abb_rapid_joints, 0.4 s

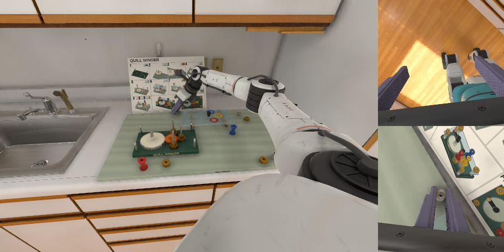R joints 84 63 -85 47 -77 57 -27, 636 -590 37, 56 7 -83, 12 -99 0, 16. L joints 142 48 -104 117 131 -97 67, 319 192 244, 0 0 -100, 0 -100 0, 128. Torso joints 381. Base. Head -51 35. Camera 125 -69 442, 51 -64 -57, -78 -62 0
T_ROB_R: MoveAbsJ [83.5,62.6,-84.6,47.0,-77.0,56.7,-27.3], vmax, fine, tool0;
T_ROB_R: g_MoveTo 16.5;
T_ROB_L: MoveAbsJ [141.7,48.2,-104.3,117.1,131.3,-97.4,67.3], vmax, fine, tool0;
T_ROB_L: g_MoveTo 128.0;
Set_torso [380.7];
Set_base [0.0,0.0,0.0];
Set_head [-51.4,34.9];

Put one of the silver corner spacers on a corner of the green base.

T_ROB_R: MoveAbsJ [90.2,76.7,-87.1,76.1,-91.4,58.5,1.3], vmax, fine, tool0;
T_ROB_R: g_MoveTo 0.0;
